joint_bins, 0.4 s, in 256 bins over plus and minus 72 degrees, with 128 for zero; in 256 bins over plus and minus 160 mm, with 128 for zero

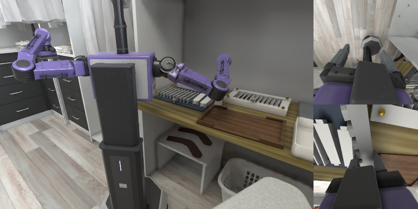R joints 144 119 55 105 -56 -140 57, 324 -593 113, 0 0 -100, -22 -98 0, 41. L joints 89 141 122 125 -5 -154 104, 148 535 290, 0 0 -100, 77 -64 0, 94. Torso joints 804. Base. Camera -887 -329 528, 90 14 -40, 15 -99 -2

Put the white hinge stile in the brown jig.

115 137 146 123 125 127 64 84 128 128 128 128 128 128 128 255 128 128 128 128
